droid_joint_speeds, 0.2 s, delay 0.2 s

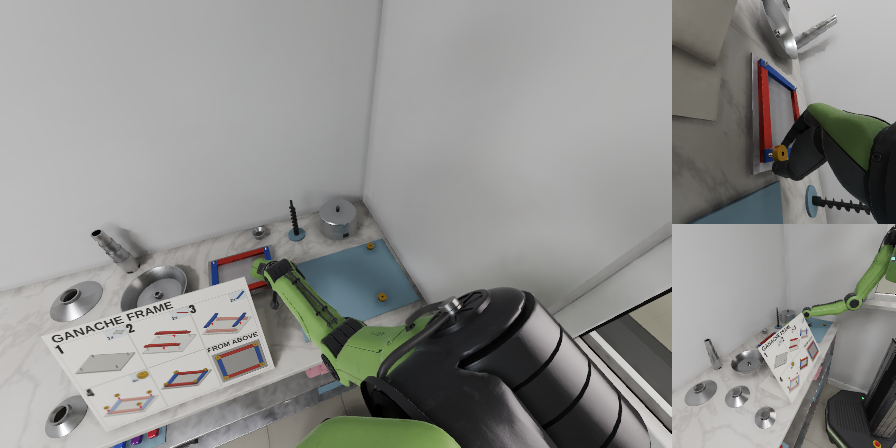R joints 20 -1 58 -34 -42, 616 -165 51, 24 -38 -89, 84 54 0, 12, tips 15 29 125, 15 67 125, 6 44 65, -10 42 58. Torso joints 942. Base. Head -38 48. Camera 112 -49 836, 53 -41 -74, -62 -79 0

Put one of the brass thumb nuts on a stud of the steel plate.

[0.02, -0.01, -0.06, 0.03, 0.00, 1.00, 0.000, 0.000, 0.000, 0.000, 0.000, 0.000, 0.000, 0.000, 0.000, 0.000, 0.000, 0.000, 0.000, 0.000, 0.000, 0.00, 0.00, 0.00]
